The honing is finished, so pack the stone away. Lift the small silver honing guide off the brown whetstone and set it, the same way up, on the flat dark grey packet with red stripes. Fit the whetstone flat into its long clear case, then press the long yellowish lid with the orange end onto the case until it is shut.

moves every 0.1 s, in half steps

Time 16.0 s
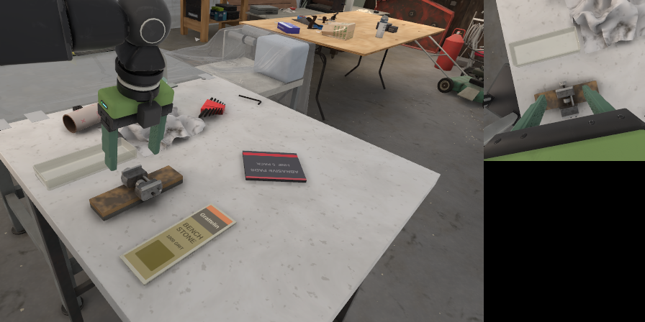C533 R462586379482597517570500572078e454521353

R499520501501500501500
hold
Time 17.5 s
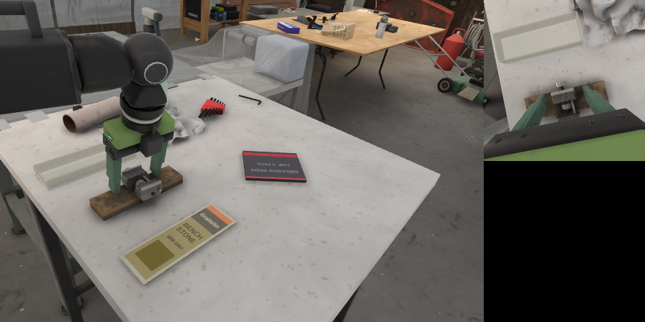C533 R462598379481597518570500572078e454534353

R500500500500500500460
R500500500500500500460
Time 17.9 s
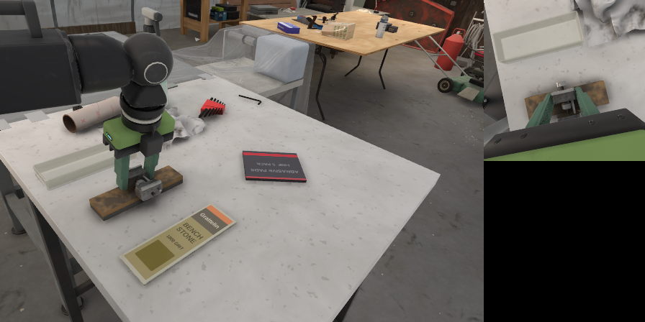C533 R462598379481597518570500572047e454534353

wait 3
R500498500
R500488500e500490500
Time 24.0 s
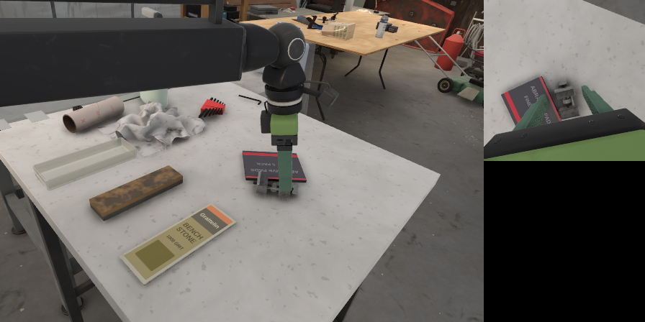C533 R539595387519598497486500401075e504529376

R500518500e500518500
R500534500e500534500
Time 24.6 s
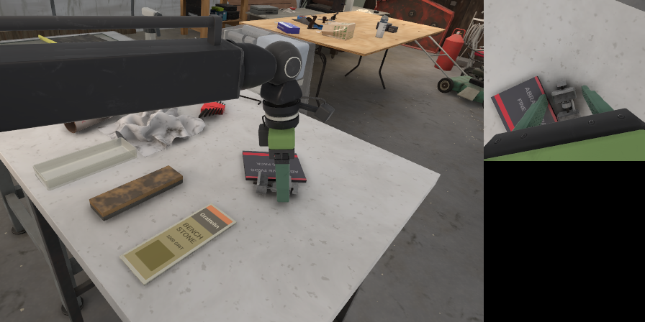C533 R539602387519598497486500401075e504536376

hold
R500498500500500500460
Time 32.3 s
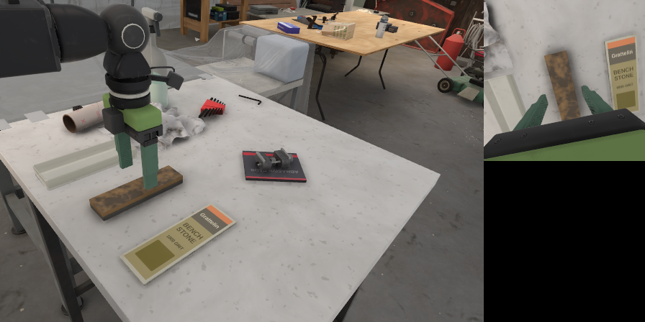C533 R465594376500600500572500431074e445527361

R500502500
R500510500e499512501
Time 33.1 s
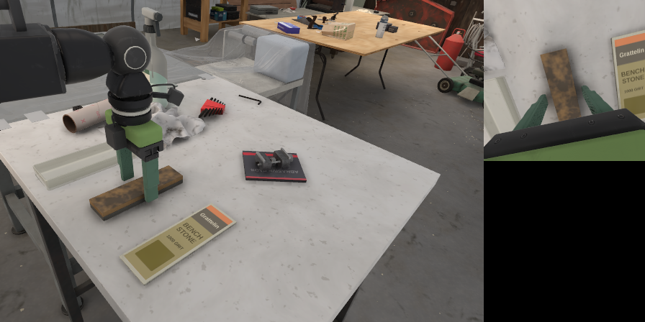C533 R465601376500600500572500431074e445534361

hold
hold
R500500500500500500461
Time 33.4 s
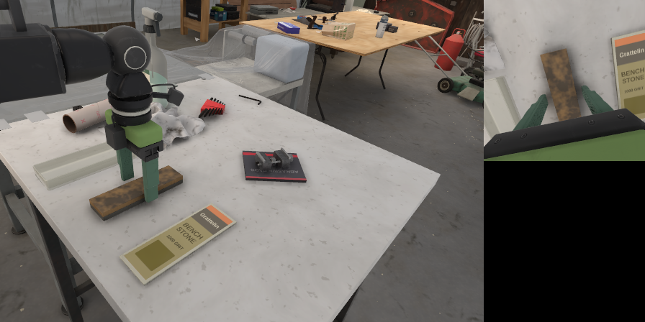C533 R465601376500600500572500431074e445534361

hold
hold
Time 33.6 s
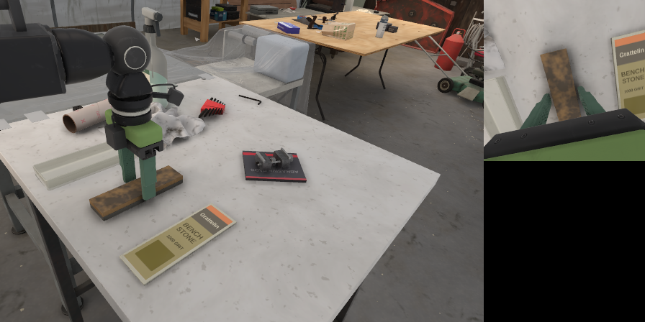C533 R465601376500600500572500431051e445534361

hold
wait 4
R500494500
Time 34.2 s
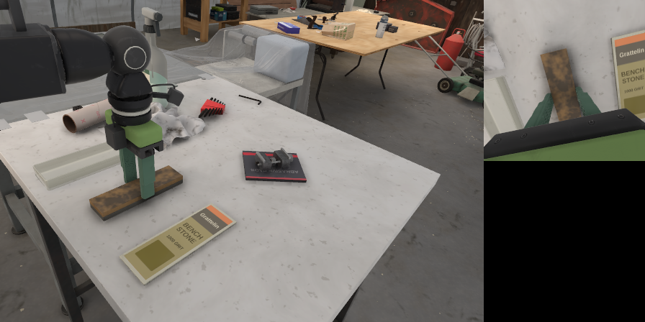C533 R465601376500600500572500431050e445534361

R500482500e499482501
R500464500e500464503
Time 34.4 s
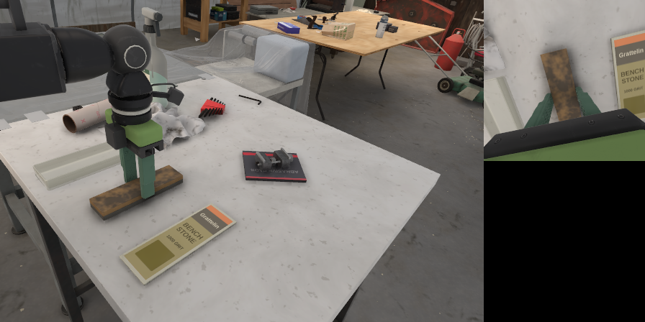C533 R465600376500600500572500431050e445533361

R500452500e500454503
R500450500e499452501
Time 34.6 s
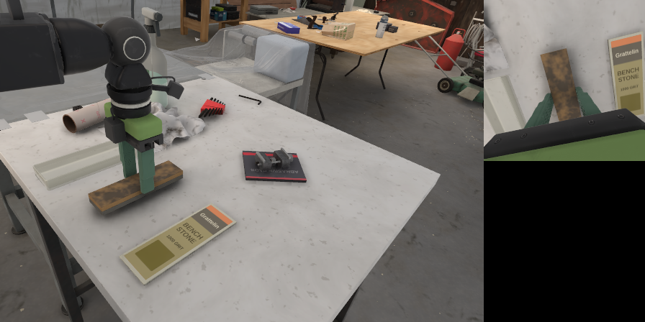C533 R465597376500600500572500431050e445530361

R500464500e499466501
Re499484501
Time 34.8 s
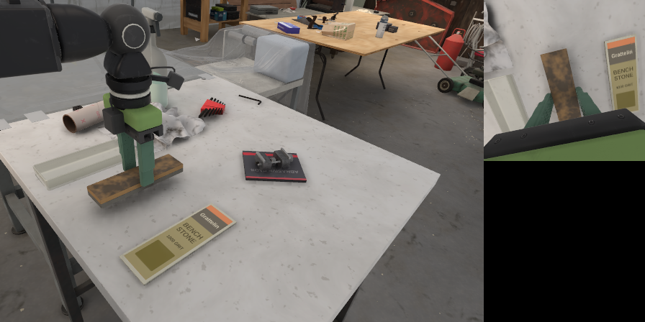C533 R465593376500600500572500431050e445526361

hold
hold
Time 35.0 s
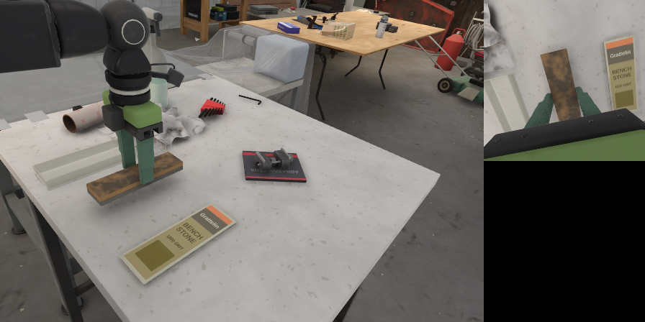C533 R465592376500600500572500431050e445525361

R496500504
R472498517
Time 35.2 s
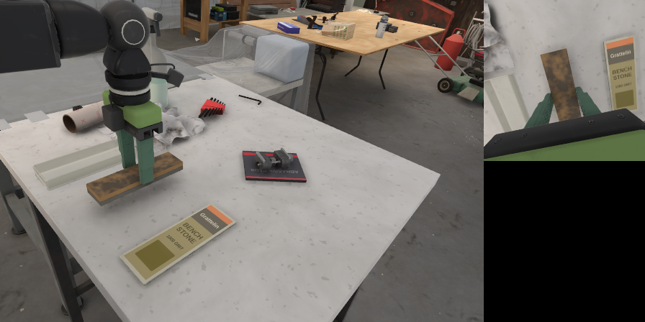C533 R464592377500600500572500431050e445525361

R442498536
R411498556
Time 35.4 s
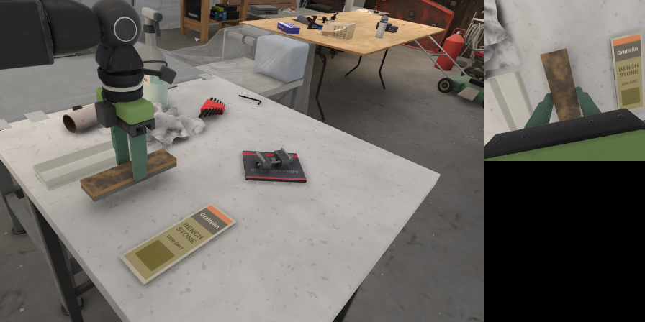C533 R459592380500600500572500431050e442525363

R393500568
R382500574
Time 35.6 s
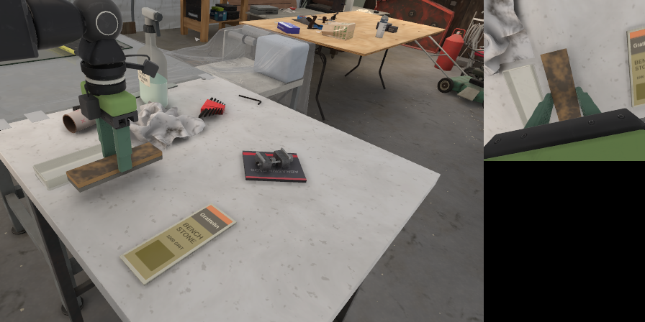C533 R450592386501600500572500431050e434525367

R382500574
R398500563
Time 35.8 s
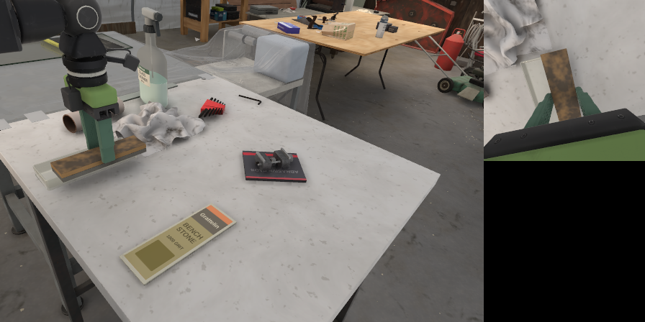C533 R440592392501600500572500431050e425525372

R422500547
R455500528
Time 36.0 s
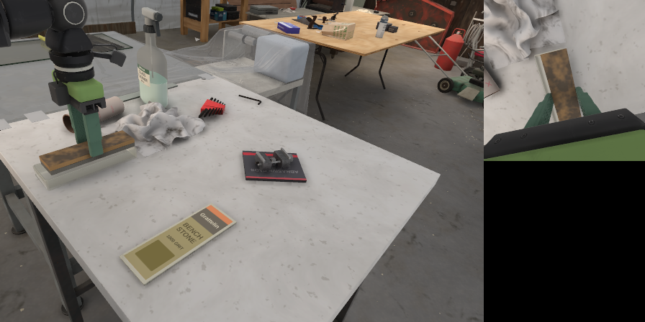C533 R434592396500600500572500431050e419525376

hold
R493500504
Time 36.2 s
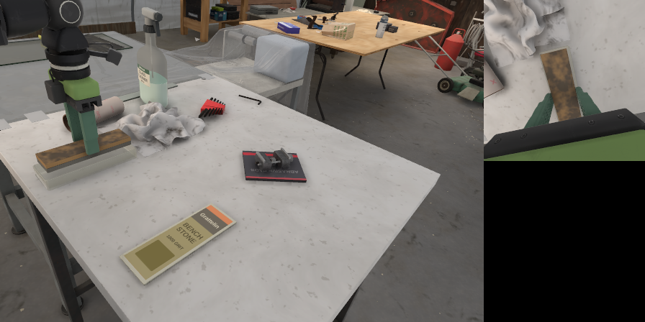C533 R433592397500600500572500431050e417525377

hold
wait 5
R500504500e500506503
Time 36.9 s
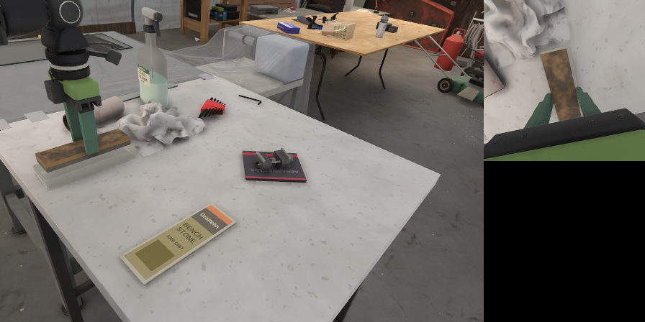C533 R432592397500600500572500431050e417525377

R500516500e500518503
R500530500e500532503
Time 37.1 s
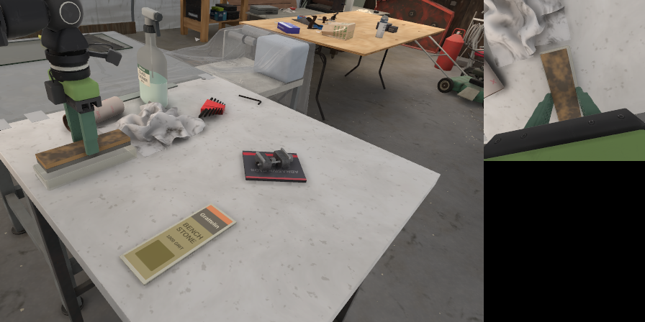C533 R432593397500600500572500431050e417526377

R500536500e501540501
R500530500e501534501
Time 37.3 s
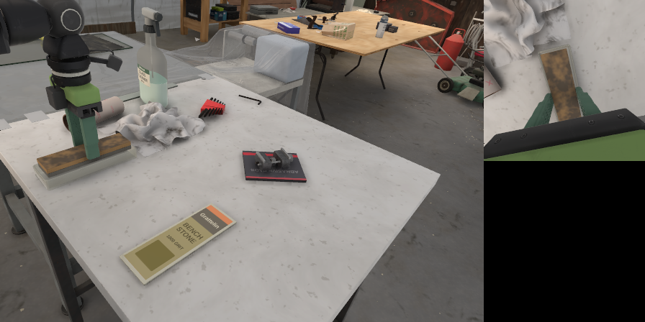C533 R432596397500600500572500431050e417529377

Re501520501
hold
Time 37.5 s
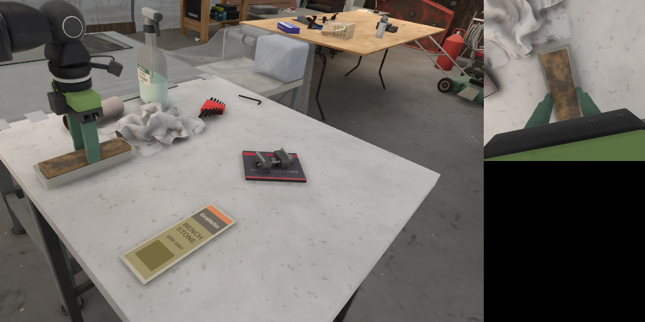C533 R432598397500600500572500431050e417531377

hold
hold
R500502500500500500510
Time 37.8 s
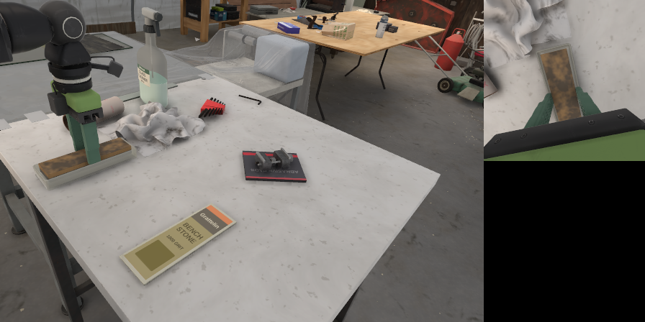C533 R432598397500600500572500431050e417531377

R500502500500500500508
hold
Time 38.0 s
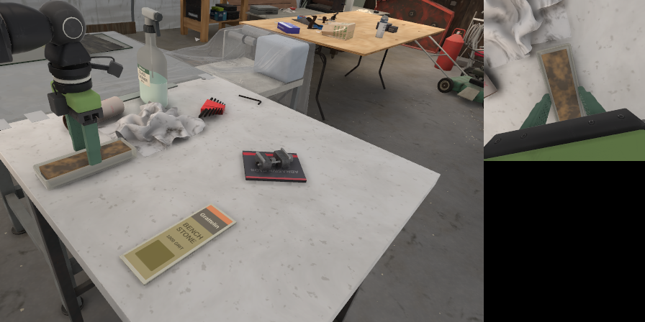C533 R432598397500600500572500431058e417531377

hold
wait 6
R500496500
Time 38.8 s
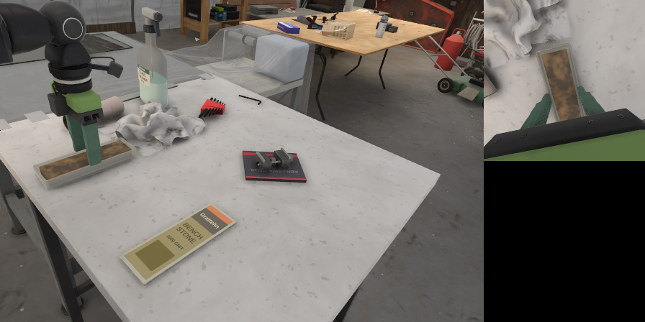C533 R432599397500600500572500431058e417532377

R500488500e499488501
R500480500e499482501
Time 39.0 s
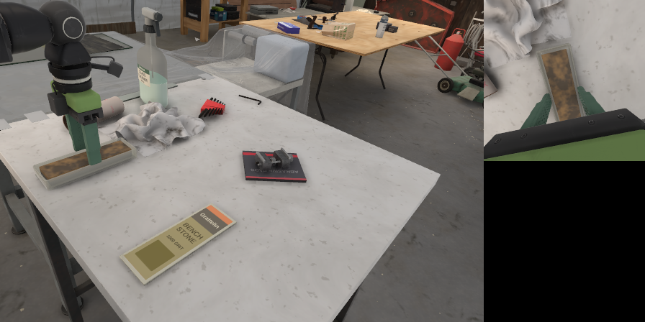C533 R432598397500600500572500431058e417531377

R500482500e499482501
hold
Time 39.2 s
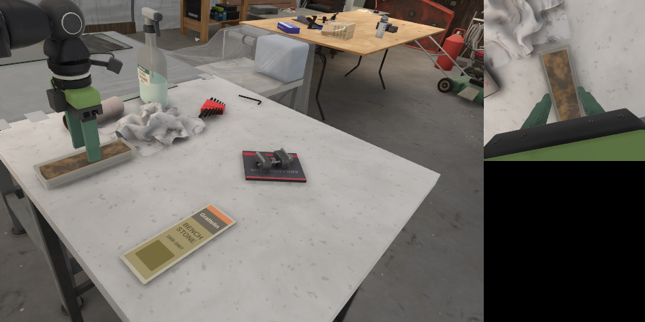C533 R432596397500600500572500431058e417529377

hold
hold
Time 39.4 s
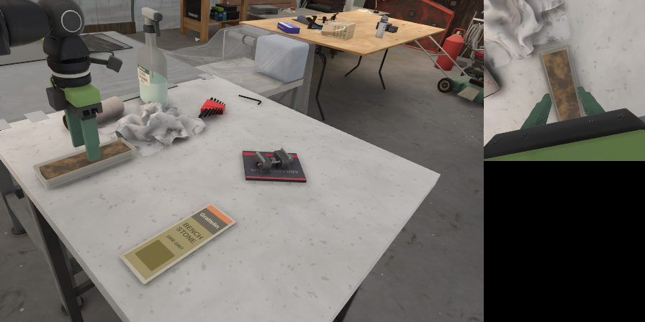C533 R432596397500600500572500431058e417529377

R504500499500500500538
R525500480
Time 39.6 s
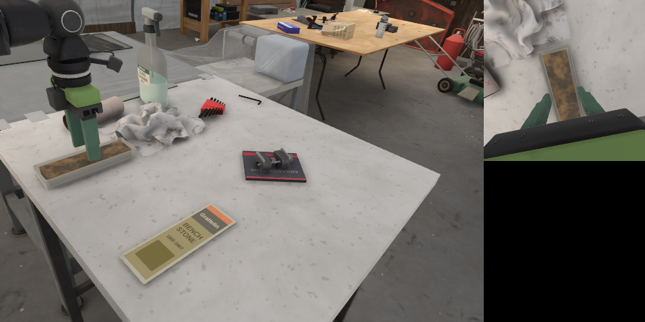C533 R433596397500600500572500431065e417529377

R554500457
R580500433
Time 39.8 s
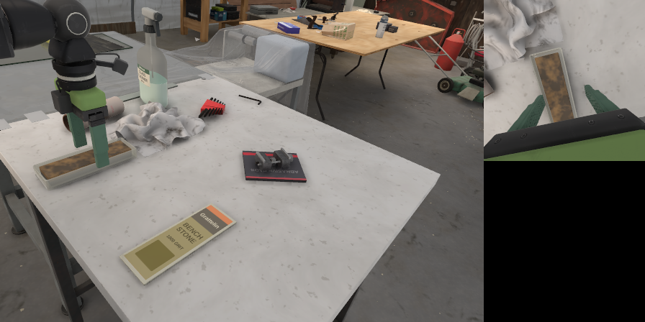C533 R437596393500600500572500431094e420529375

R597500419
R606500410
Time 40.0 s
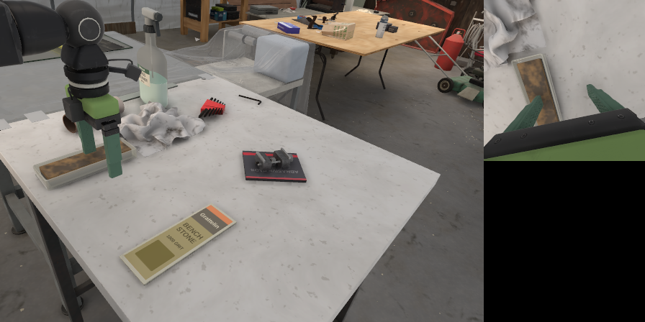C533 R446596386500600501572501431096e427529369

R611500408
R613500406
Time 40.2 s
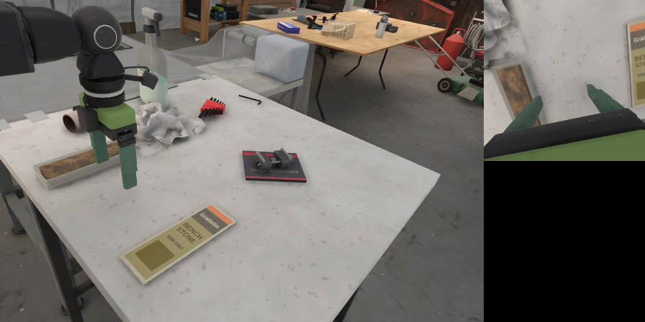C533 R455596378499600501572501431096e435529363

R613500406
R613500406
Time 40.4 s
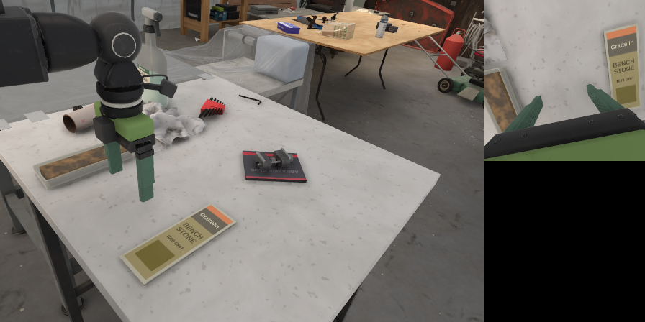C533 R465596370499600501572501431096e443529357

R613500406
R613500406
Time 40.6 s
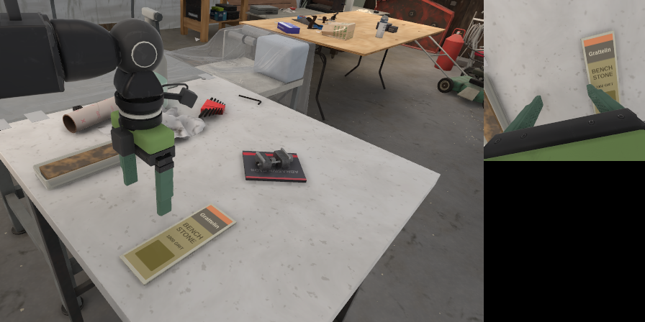C533 R474596362499600501572501431096e451529350

R609500410
R593500423
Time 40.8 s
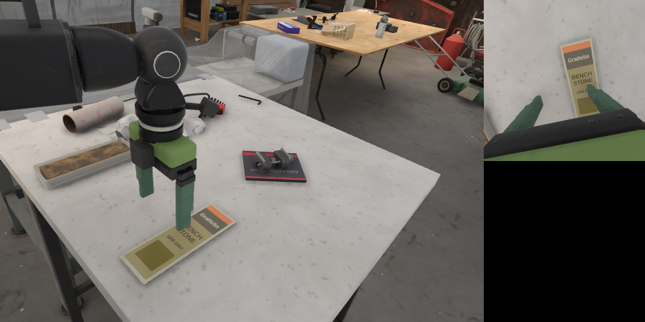C533 R483596355499600501572501431096e459529344

R569500442
R541500464
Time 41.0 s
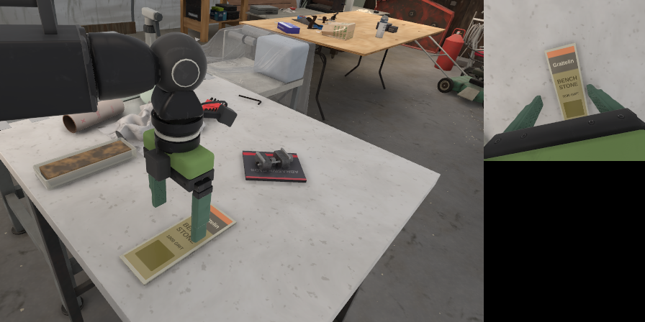C533 R489596350499600501572501431096e466529339

hold
hold
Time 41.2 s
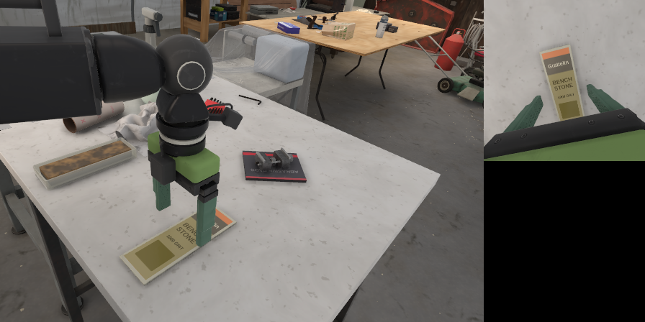C533 R490596349500600501572501431096e467529338

hold
hold
hold
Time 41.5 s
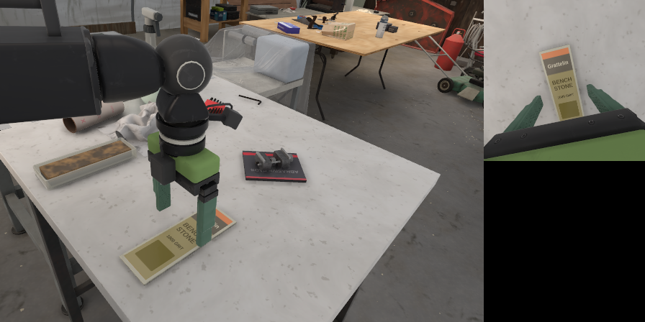C533 R490596349500600500572500431096e467529338

R501510501e500510503
R501526501e500526503
